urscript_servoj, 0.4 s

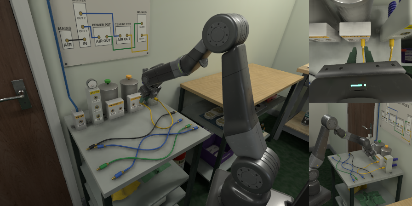R joints 16 33 86 -5 30 9, 622 -236 932, 49 -19 -85, -36 -93 0, 23. Torso joints 367. Camera 178 518 1398, 39 -78 -48, -88 -46 4
servoj([0.2740, 0.5781, 1.4938, -0.0941, 0.5258, 0.1630])
rq_move(201)
set_torso([0.367])

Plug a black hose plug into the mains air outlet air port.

servoj([0.2275, 0.5013, 1.4822, 0.1274, 0.6370, -0.2314])
rq_move(175)
